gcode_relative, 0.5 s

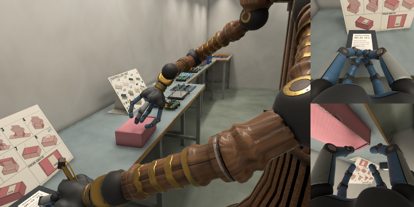R 648 -96 946, 55 21 -81, 13 93 33, 71, tips 0 -45 179, 45 0 179, 0 45 179, -46 0 179. L 849 412 881, 81 -33 -49, 6 -78 62, 5, tips 0 14 178, 15 2 176, 2 -10 178, -9 0 178. Base. Camera 499 933 1362, 6 -95 -31, -100 -5 -4

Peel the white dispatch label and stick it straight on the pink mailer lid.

T1 G91 G1 X-0.4 Y0.5 Z0.3 A0.0 B0.0 C0.0 S71.3
T2 G91 G1 X-17.8 Y8.0 Z40.1 A-4.8 B-11.7 C0.5 S0.0
T2 M100 (index) 0.6 0.2 0.6
T2 M100 (middle) 0.1 -0.6 0.5
